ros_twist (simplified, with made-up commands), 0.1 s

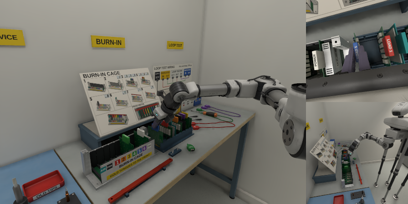R 767 -44 975, 56 -1 -83, -2 -100 0, 9. Base. Camera 272 482 1311, 67 -68 -29, -71 -70 1

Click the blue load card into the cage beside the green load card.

twist: {linear: {x: 0.000, y: 0.001, z: 0.043}, angular: {x: 0.00, y: 0.00, z: 0.00}}
gripper: {position: 0.000}
cmd_vel: {linear: {x: 0.000, y: 0.000}, angular: {z: 0.00}}
